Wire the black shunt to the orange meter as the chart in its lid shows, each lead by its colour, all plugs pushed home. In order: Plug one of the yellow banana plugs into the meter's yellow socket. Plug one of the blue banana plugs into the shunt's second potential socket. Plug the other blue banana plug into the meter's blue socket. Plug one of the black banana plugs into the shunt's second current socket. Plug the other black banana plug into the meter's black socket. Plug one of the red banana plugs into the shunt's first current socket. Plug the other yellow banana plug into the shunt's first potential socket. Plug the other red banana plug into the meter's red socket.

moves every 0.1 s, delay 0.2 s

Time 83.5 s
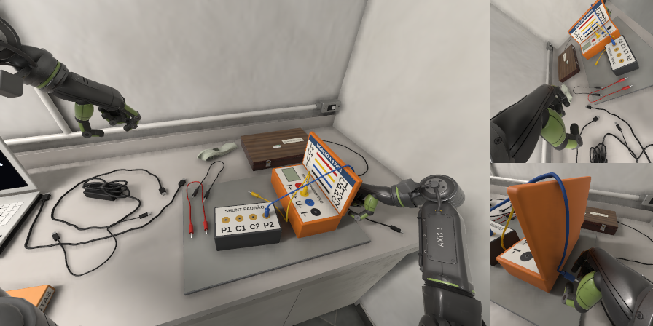C539 R576621342449585485472500596012t517528607i517566608m507544574r490540566l479539560e586610261 L425557348486598514415496447023t517480607i517427608m506456574r490459566l478461560e377553282

hold
hold
R500500499
hold
R501500499
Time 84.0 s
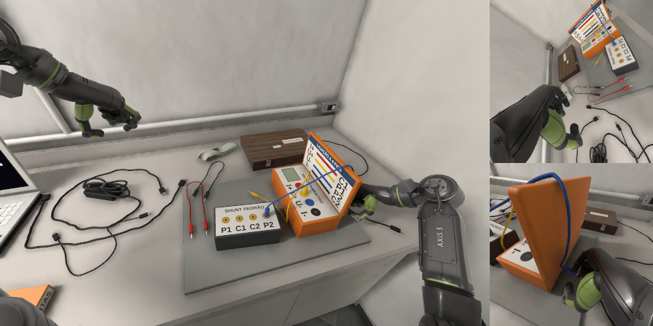C539 R576621342449585485472500596012t517528607i517566608m507544574r490540566l479539560e586610261 L425557348486598514415496447023t517480607i517427608m506456574r490459566l478461560e377553282

hold
hold
hold
hold
hold
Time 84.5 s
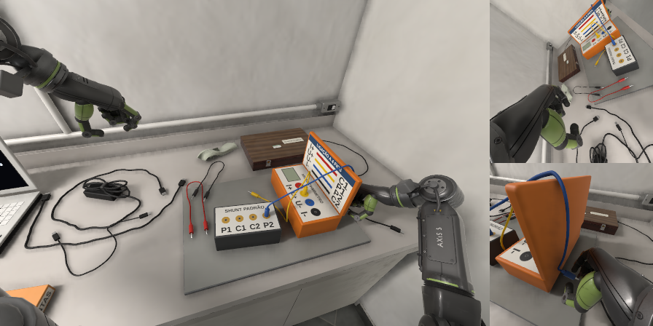C539 R576622342449585485472500596012t517528607i517566608m507544574r490540566l479539560e586610261 L425557348486598514415496447023t517480607i517427608m506456574r490459566l478461560e377553282

hold
hold
hold
hold
hold
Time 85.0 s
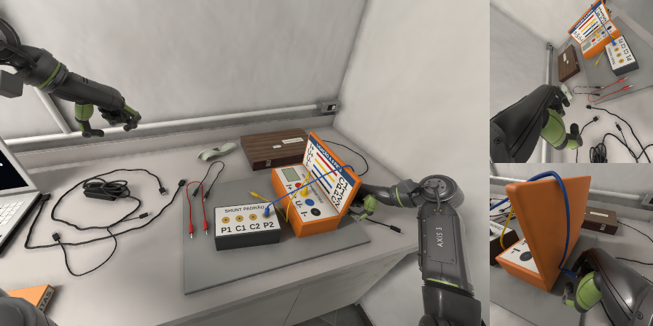C539 R576622342449585485472500596012t517528607i517566608m507544574r490540566l479539560e586610261 L425557348486598514415496447023t517480607i517427608m506456574r490459566l478461560e377553282

hold
hold
hold
hold
hold
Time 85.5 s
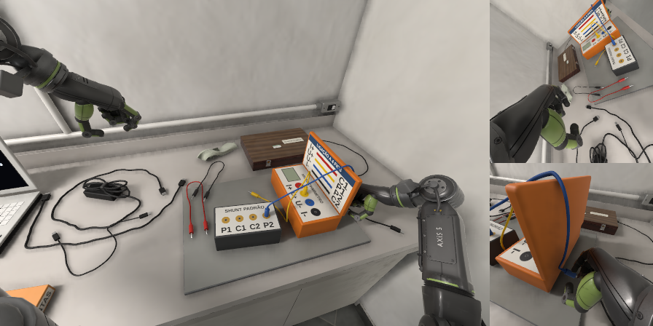C539 R576622342449585485472500596012t517528607i517566608m507544574r490540566l479539560e586610261 L425557348486598514415496447023t517480607i517427608m506456574r490459566l478461560e377553282

R499499500499493501500
R497500501499487502500e510483512
R497501503499485503500
R498502503499485503500
R496501502499484502500
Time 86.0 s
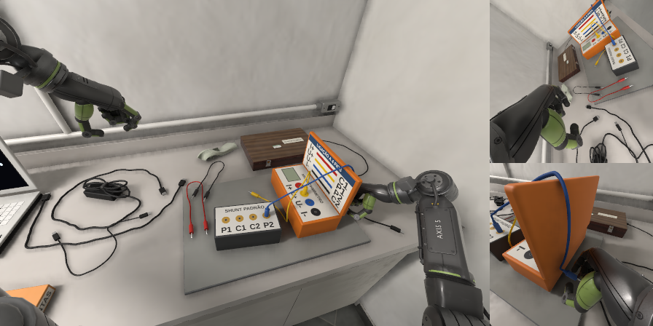C539 R575622342450584478460500592012t517528607i517566608m507544574r490540566l479539560e588607264 L425557348486598514415496447023t517480607i517427608m506456574r490459566l478461560e377553282

R496500501499485502500e504474517
R499499500
R502499499500498500500
hold
hold
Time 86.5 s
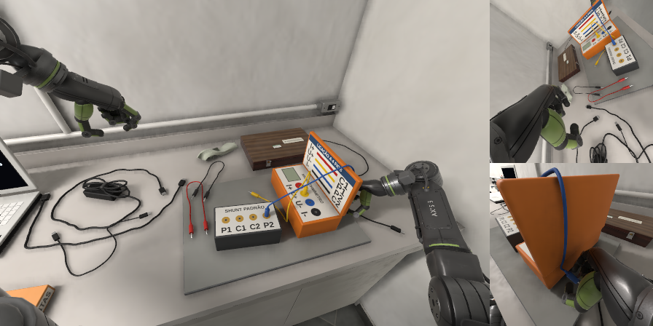C539 R574623343453581465441500580012t517528607i517566608m507544574r490540566l479539560e590595271 L425557348486598514415496447023t517480607i517427608m506456574r490459566l478461560e377553281

Rt500505500i501495500
hold
Ri501495500
Ri500495500
Rt500501500i500495500
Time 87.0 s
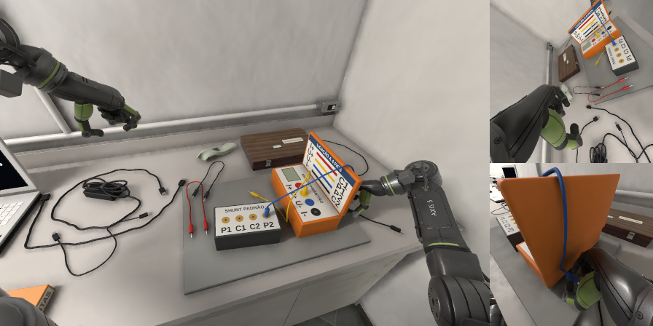C539 R574622343453581465440500580007t517532607i518562608m507544574r490540566l479539560e590595272 L425557348486598514415496447023t517480607i517427608m506456574r490459566l478461560e377553282

Rt500502500i500495500
Rt500503500i501495500
Rt500499499i500499499
Rt501503497i501496497m500500499l500500499
Rt501507496i501493496m500500497r500500497l500500497
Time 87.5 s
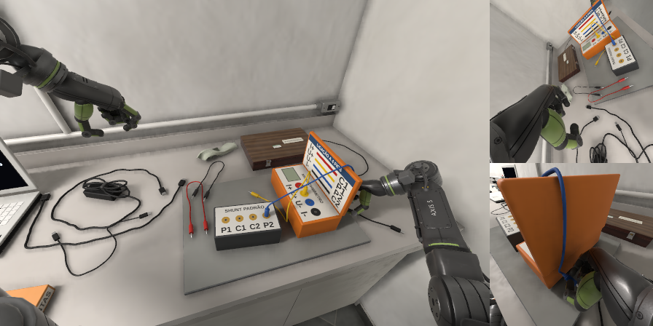C539 R574622343453581465440500580001t517534607i519556609m507544574r490540566l479539560e590595272 L425557348486598514415496447023t517480607i517427608m506456574r490459566l478461560e377553282

Rt501510496i502491496
Rt499502502i500498502m499500501r500500501l500500501
Rt499501502
Rt500502501
Rt500504500m500500501
